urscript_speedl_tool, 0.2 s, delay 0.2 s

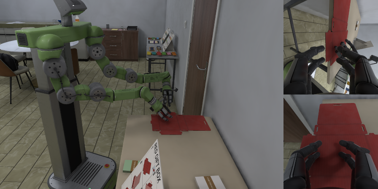R 193 741 1252, 71 71 1, 2 0 -100, 44, tips 18 -30 147, 18 30 147, -18 30 147, -18 -39 148. L 203 720 1399, 1 56 -83, 1 -83 -56, 32, tips 18 24 147, 18 -24 146, -18 -24 146, -18 24 146. Base. Camera 773, 0 42 91, 100 -1 0

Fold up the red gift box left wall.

speedl(in_tool([-0.014, 0.199, -0.038, -0.24, -0.02, -0.18]), a=5) # right
rq_move(164) # right
set_thumb([0.000, 0.000, 0.000]) # right
set_index([0.000, 0.000, 0.000]) # right
set_middle([0.000, 0.000, 0.000]) # right
set_ring([0.000, 0.019, -0.004]) # right
speedl(in_tool([-0.010, -0.001, 0.010, 0.00, 0.00, 0.00]), a=5) # left
rq_move(190) # left
set_thumb([0.000, 0.000, 0.000]) # left
set_index([0.000, 0.000, 0.000]) # left
set_middle([0.000, 0.000, 0.000]) # left
set_ring([0.000, 0.000, 0.000]) # left
set_base([0.000, 0.000, 0.00])
